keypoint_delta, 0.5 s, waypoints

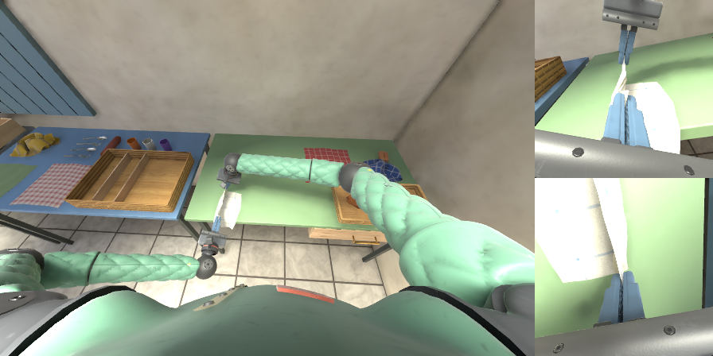R -219 789 547, -34 94 2, -94 -34 4, 2. L -232 793 358, 5 7 100, 91 40 -8, 2. Base. Head 0 52. Camera 1668, 0 79 61, 100 0 0

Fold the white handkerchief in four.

R547536495452481502464478501 L526525496492504501505500501 B500500500 E501500
